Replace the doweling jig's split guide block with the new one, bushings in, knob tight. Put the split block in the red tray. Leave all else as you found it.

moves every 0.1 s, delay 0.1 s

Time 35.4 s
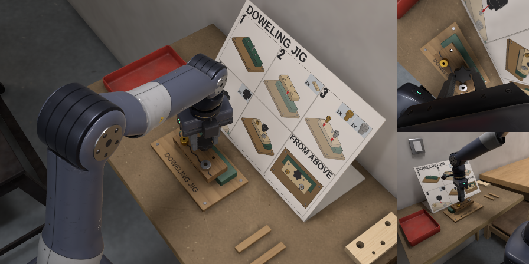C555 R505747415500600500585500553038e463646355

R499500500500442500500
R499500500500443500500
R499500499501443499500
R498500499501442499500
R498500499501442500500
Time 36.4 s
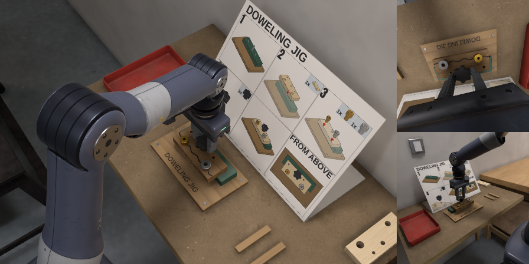C555 R505746415500600501434500575038e462646355

hold
hold
R499492498
R498486498499503500500
R493484494499513500500
R487486490500525500500
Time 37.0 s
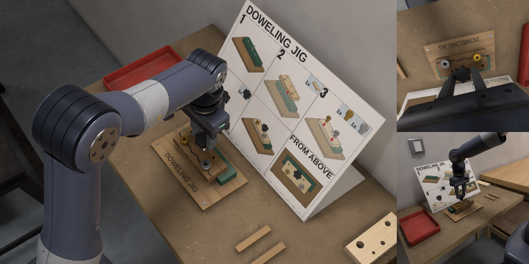C555 R504741414500600500440500580038e461645353

R477490483500533501500
R470496479500536501500
R467502476500539500500
R468508476500541500500
R473517480500541501500
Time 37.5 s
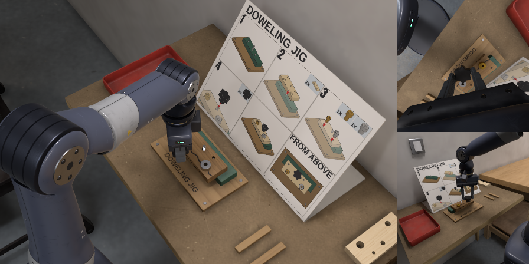C555 R488741403501600500506500600038e450640340

R477525483500542501500
R484531489500540501500
R492531494500538501500
R498526497500534501500
R500520498500530500500
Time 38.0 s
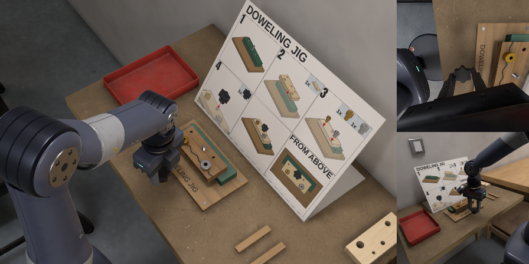C555 R481756398500600500571500570038e451641343

R500514499500518500500
R500510500500506500500
R500506500
hold
hold
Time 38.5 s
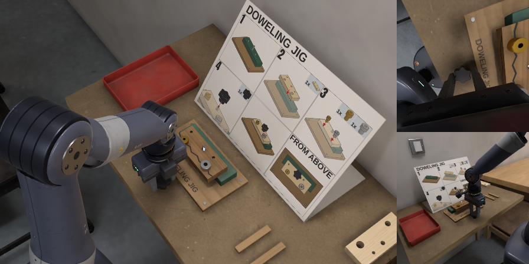C555 R481761398500600500582500558038e453642346

R500500499500500500538
hold
hold
hold
hold
hold
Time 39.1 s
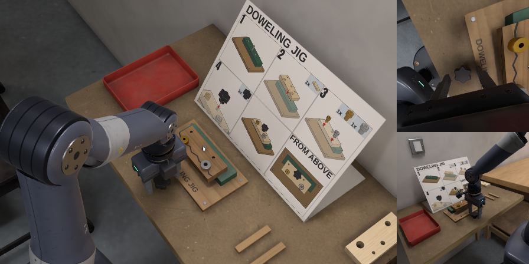C555 R481761397500600500582500558071e453642346

R500498499
R500492499
R501484500
R503475501
R507469504
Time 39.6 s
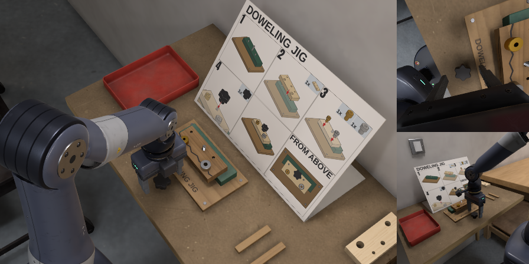C555 R481756398500600500582500558076e451641342

R519470513
R531475522
R539488527
R539502527
R530514520
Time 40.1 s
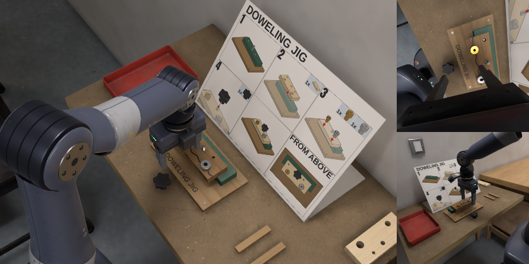C555 R496745408500600500582500558076e458643350

R518521511
R507524504
R501521500
R500512499
R500504499
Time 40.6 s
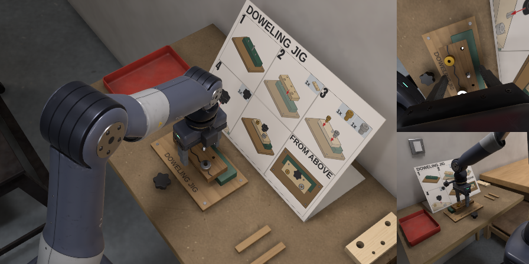C555 R502755413500600500582500558076e464647357

hold
hold
R500499500500500500460
R500499500500500500460
R500499499500500500460
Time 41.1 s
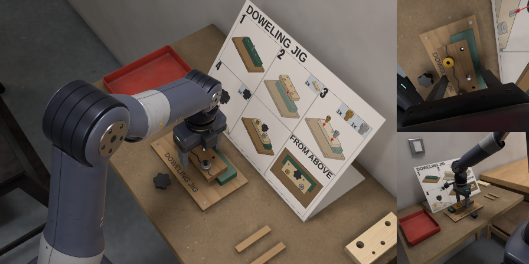C555 R502756413500600500582500558068e464647357

R500499499500500500460
R500500499500500500460
R500500499500500500490
R500498499500500500490
R500491499500500500490
R500482499
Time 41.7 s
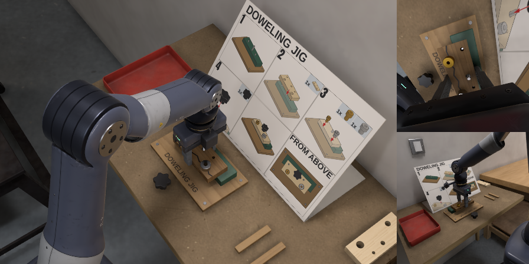C555 R502755413500600500582500558056e463647357

R499476499
R499474501500501500500
R495477509500510500500
R489483520500520500500
R482490534500525501500
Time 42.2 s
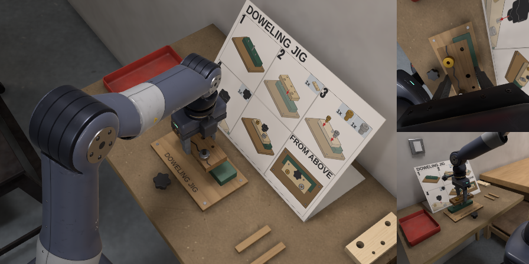C555 R501743416500600500587500549056e460645354

R476495545500529501500
R474499549500530500500
R473500551501531500500
R473500552501533501500
R473501551501533501500
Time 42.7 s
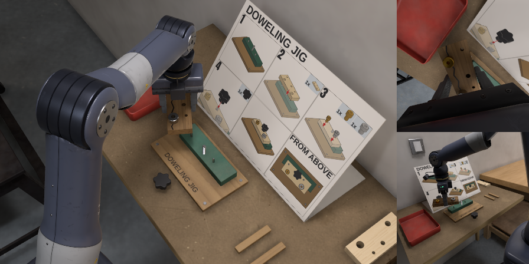C555 R487742441500600500600499494056e459652371

R472502552500533501500
R472504551500533500500
R476508546501532500500
R481511537501529500500
R488515524501527501500
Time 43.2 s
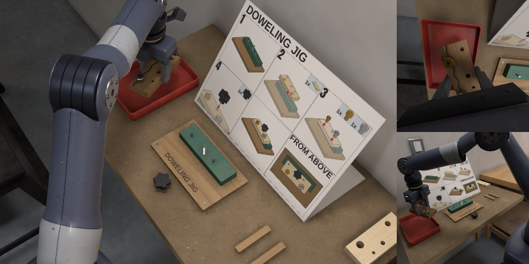C555 R473745469500600499578499437056e456666391

R494516511501524501500
R498509502501514500500
hold
R500499499
R501499499500500500500
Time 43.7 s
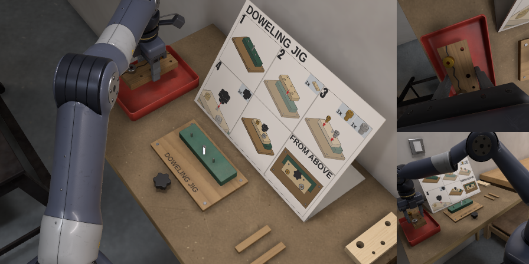C555 R470751474500600500558500418056e455669394

R501500499
R501510497
R501521497
R501524497
R501519497
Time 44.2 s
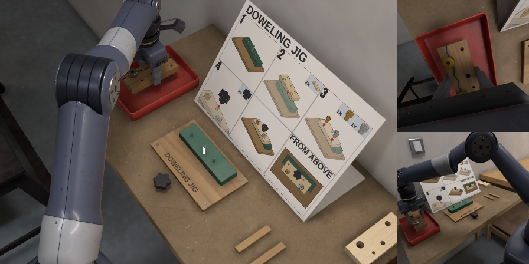C555 R470757473500600500557500418056e456671395

R500513497
R500509498
R500504499
R500500499
hold
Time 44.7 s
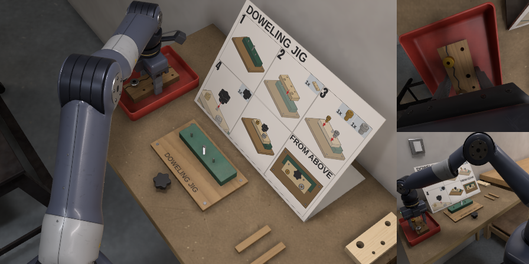C555 R471763473500600500558500418056e456672396

hold
R500500499500500500520
hold
hold
hold
hold
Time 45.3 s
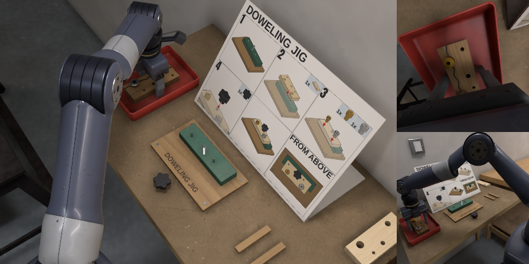C555 R471763473500600500558500418076e456672396

hold
R500494499
R500485499
R501475497
R503468494
R510464485
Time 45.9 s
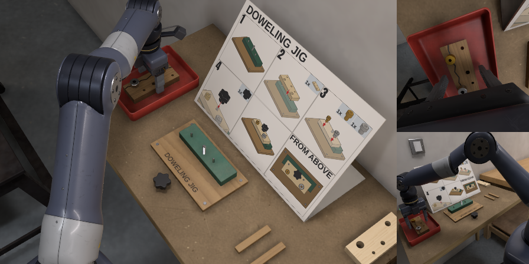C555 R471756472500600500558500418076e456669393

R520465469
R529472456
R534484449
R537493445
R538497444
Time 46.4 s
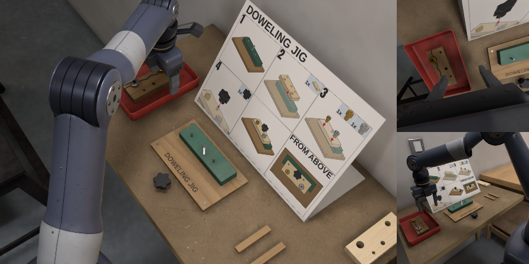C555 R485742452500600501558501418076e460654374

R538499444
R537500444
R538499444
R537499445
R537500445
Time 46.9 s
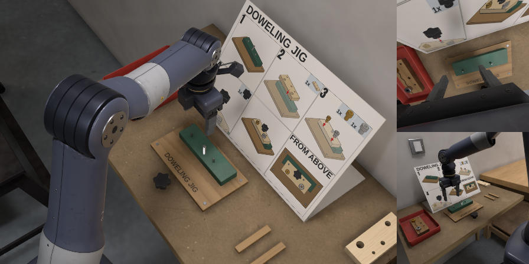C555 R506742422499600501558501418076e464647357

R537500445
R538499444
R538499444
R538500444
R538500444499500499500
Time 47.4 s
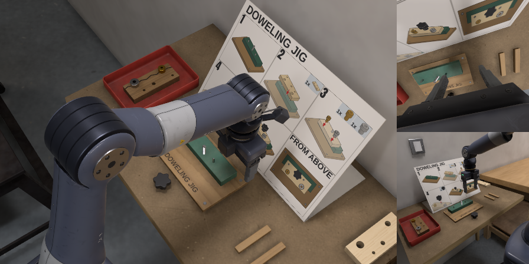C555 R526742392499600501558501418076e468645345

R538499445
R539499445
R542500449
R548500454
R555500465
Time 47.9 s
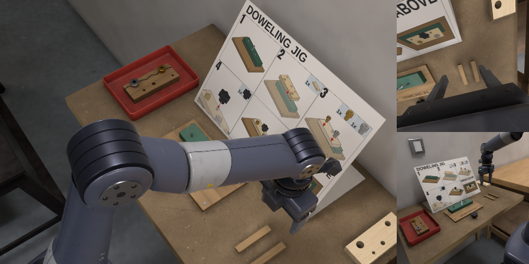C555 R548742364499600501558501418076e479647338

R561501478
R564501493
R564501505
R562505512
R557510513500500499500
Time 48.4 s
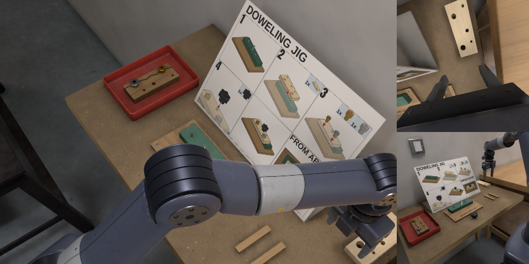C555 R582742358499600500558501418076e505666340

R544516511
R524521507
R510517504
R503507502
hold
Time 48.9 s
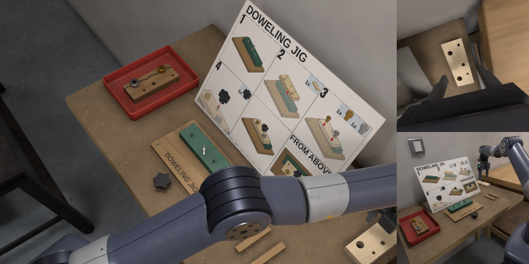C555 R598750362499600500557500418076e517680343

hold
hold
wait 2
R498499501
hold
hold
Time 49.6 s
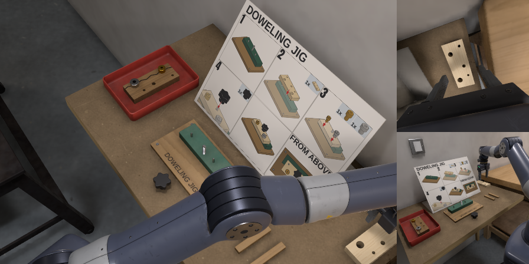C555 R598751362500600500558500418076e517680343

hold
R498508502
R498517505
R498524505
R499525503
R499521502
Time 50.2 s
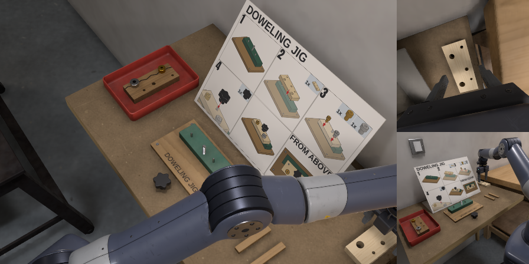C555 R597759364500600500558500418076e518682345

R499513501
R499506499
hold
hold
R499499500
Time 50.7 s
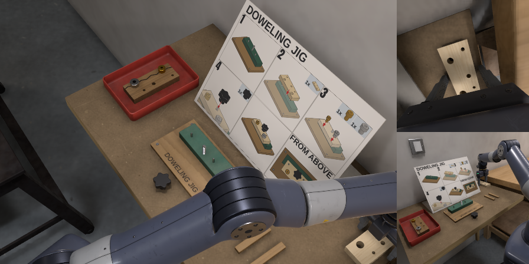C555 R597764364500600500558500418076e518683345

R499499500500500500460
R499499500500500500460
R499499500500500500460
R499499499500500500460
R499499499500500500460
R499499499500500499490
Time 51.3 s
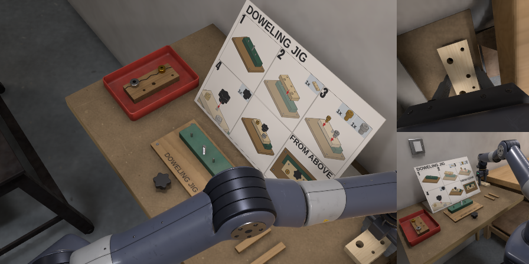C555 R597764364500600500558500418056e519683345

R499498500500500499490
R499492500500500500490
R499484500500499500500
R498475498500494500500
R494467496500489500500
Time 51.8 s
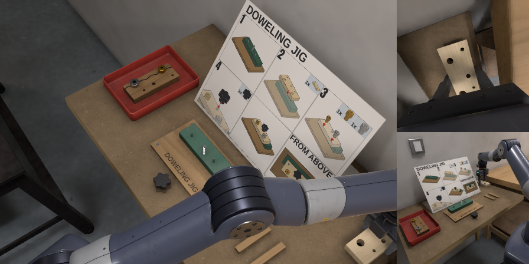C555 R597760364500600500559500419056e517681344

R484461489500486500500
R472459480500485500500
R460468472500484500500
R452481468500483500500
R447492468500483500500
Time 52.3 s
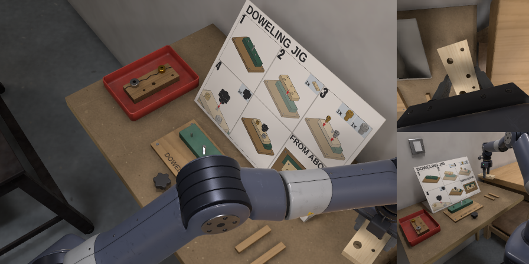C555 R583742354500600500579500439056e500661337

R444497473500482500500
R442499488499481500500
R441499506499481501500
R446499526499481501500
R453499541500480500500
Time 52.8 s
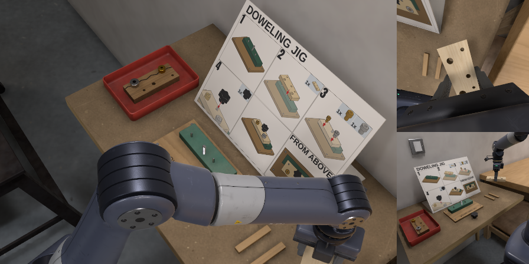C555 R553741348500600500595500470056e476646334

R459499548500480500500
R462499551500481501500
R463499553501481501500
R464499553501481501500
R464499552501481500500
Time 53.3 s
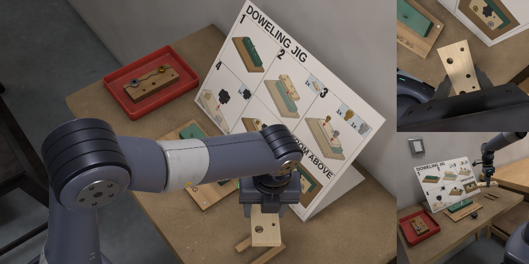C555 R530741374500600500600500507056e464643340

R463500552501482500500
R463500552501483501500
R464500551500483501500
R465502549500483501500
R470504542501485500500
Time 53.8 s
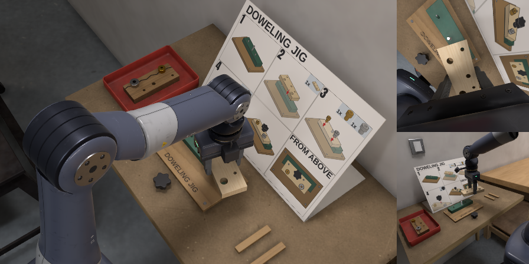C555 R510741401500600499592500540056e460643348

R479508531501486500500
R487511520501487501500
R495509509501493501500
R499506503
R500502500
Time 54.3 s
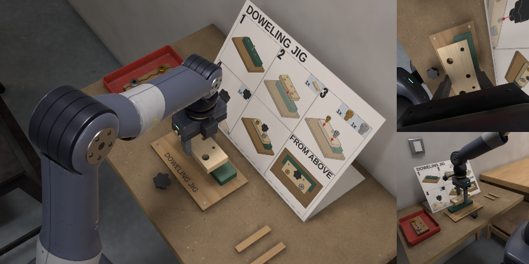C555 R502746413500600500582500558056e461645353

R500500499500500500500
hold
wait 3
R501500499
hold
hold
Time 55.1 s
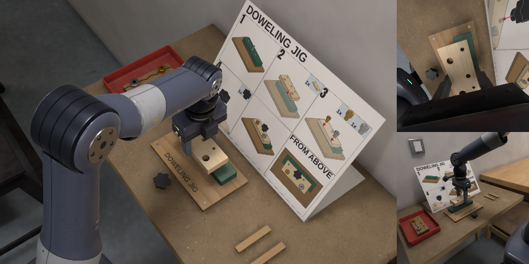C555 R502747413500600500582500558056e461645354

hold
R500500499
R501501499
R501503499
R500504499
R500504499
R500504500
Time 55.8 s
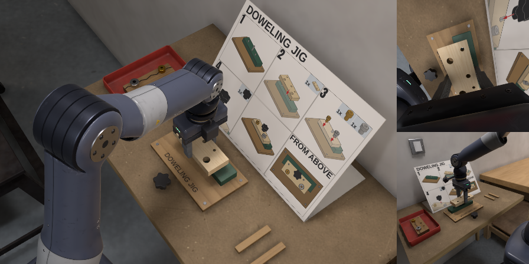C555 R502748413500600500582500558056e462645354

R500504499
R500504499
R500504499
R500505499
R500504499
